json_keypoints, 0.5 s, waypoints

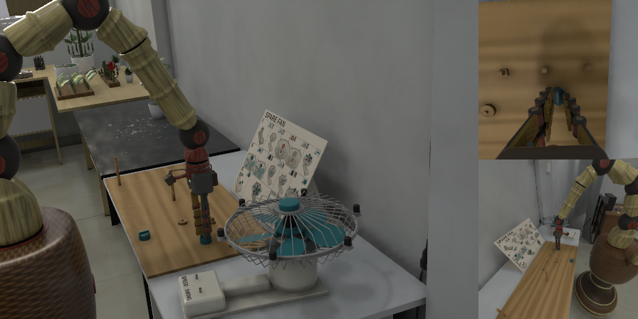R 520 53 778, 0 0 -100, 1 -100 0, 18. Base. Camera 207 -1337 1476, 28 90 -33, 94 -32 -8
{"arm": {"points": [520.0, 52.8, 898.2, 519.4, 71.8, 778.2, 519.7, 34.1, 778.2]}, "base": [0.0, 0.0, 0.000]}

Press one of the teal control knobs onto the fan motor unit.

{"arm": {"points": [519.6, 52.7, 894.2, 519.5, 63.0, 774.2, 519.7, 43.0, 774.2]}, "base": [0.2, -0.5, 0.000]}
